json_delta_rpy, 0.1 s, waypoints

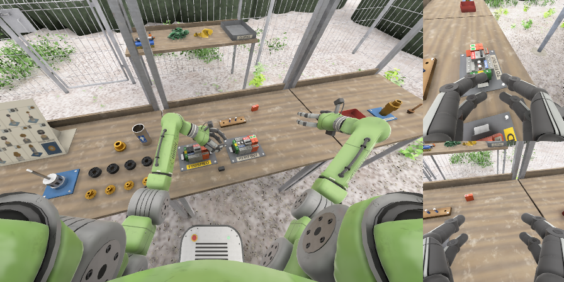R 593 -470 212, 82 7 -57, 9 -100 0, 93, tips 18 -55 147, 18 54 147, -18 54 147, -18 -55 146. L 504 -51 122, 0 -82 -58, -100 -1 0, 21, tips 18 19 147, 18 -19 147, -18 -19 147, -18 19 146. Base. Head 0 54. Camera 105 0 701, 58 0 -81, 0 -100 0

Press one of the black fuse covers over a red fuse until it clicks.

{"right": {"position": {"x": 0.6, "y": -1.3, "z": -1.0}, "rotation": {"roll": 0.0, "pitch": 0.0, "yaw": 0.6}, "thumb": {"thumb_x": 0.0, "thumb_y": 0.1, "thumb_z": 0.0}, "index": {"index_x": 0.0, "index_y": 0.3, "index_z": 0.0}, "middle": {"middle_x": 0.0, "middle_y": 0.6, "middle_z": -0.1}, "ring": {"ring_x": 0.0, "ring_y": -1.0, "ring_z": 0.8}}, "left": {"position": {"x": -15.7, "y": -1.3, "z": -8.6}, "rotation": {"roll": 3.5, "pitch": 0.1, "yaw": -12.8}, "grip": 0.34, "thumb": {"thumb_x": 0.0, "thumb_y": 11.1, "thumb_z": 0.0}, "index": {"index_x": 0.0, "index_y": -11.2, "index_z": 0.0}, "middle": {"middle_x": 0.0, "middle_y": -11.2, "middle_z": 0.0}, "ring": {"ring_x": 0.0, "ring_y": 11.3, "ring_z": 0.0}}, "base": {"forward": -0.1, "left": 0.1, "turn_left": 0.0}, "head": {"pan": -0.9, "tilt": 0.1}}
